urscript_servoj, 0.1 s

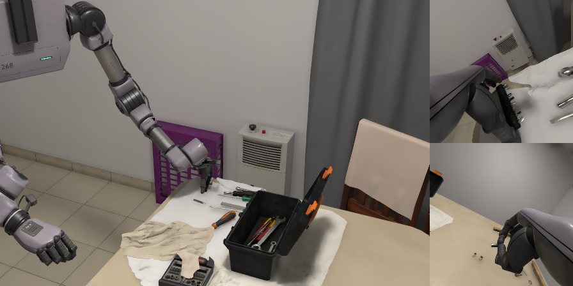R joints 36 -1 70 35 -52 -30, 727 -153 285, 33 31 -89, 83 36 44, 0, tips 15 38 108, 21 49 110, 5 44 68, -12 41 60, -27 38 55. L joints -2 21 68 -6 -91 133, 266 540 16, 0 0 -100, 71 -70 0, 96, tips 15 15 122, 26 -109 123, 5 -109 124, -16 -109 120, -40 -105 101. Torso joints 588. Base. Camera 1764 -435 1168, -73 49 -48, 56 83 0
servoj([0.6290, -0.0180, 1.2208, 0.6080, -0.9088, -0.5189]) # right
rq_move(255) # right
set_thumb([0.015, 0.038, 0.108]) # right
set_index([0.021, 0.049, 0.110]) # right
set_middle([0.005, 0.044, 0.068]) # right
set_ring([-0.012, 0.041, 0.060]) # right
set_little([-0.027, 0.038, 0.055]) # right
servoj([-0.0364, 0.3690, 1.1794, -0.1023, -1.5953, 2.3146]) # left
rq_move(0) # left
set_thumb([0.015, 0.015, 0.122]) # left
set_index([0.026, -0.109, 0.123]) # left
set_middle([0.005, -0.109, 0.124]) # left
set_ring([-0.016, -0.109, 0.120]) # left
set_little([-0.040, -0.105, 0.101]) # left
set_torso([0.588])
set_base([0.000, 0.000, 0.0000])

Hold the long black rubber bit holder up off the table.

set_thumb([0.017, 0.042, 0.107]) # right
set_index([0.021, 0.044, 0.106]) # right
set_thumb([0.015, 0.011, 0.123]) # left
set_index([0.026, -0.105, 0.124]) # left
set_middle([0.005, -0.105, 0.125]) # left
set_ring([-0.016, -0.104, 0.121]) # left
set_little([-0.040, -0.101, 0.103]) # left
set_base([0.000, 0.000, -0.0001])
